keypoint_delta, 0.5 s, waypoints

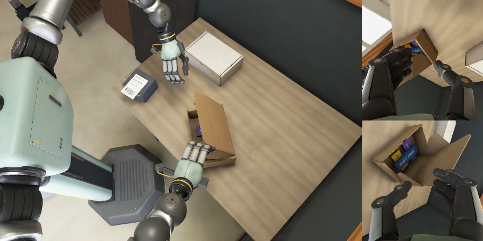R -21 722 193, 29 62 73, 16 -78 61, 42, tips 0 -31 145, 23 29 146, 0 29 147, -23 29 147. L -83 761 524, 22 84 -50, 49 34 80, 42, tips 0 31 145, 23 -29 147, 0 -29 147, -23 -30 146. Base. Camera 967, -10 91 40, 99 11 0

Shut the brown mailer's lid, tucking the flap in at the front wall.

R515480484438472546504475511t500499500i500500500m500500500r500500500 L558449441470520551419545580t500500500i500500500m500500500r500500500 B500500500
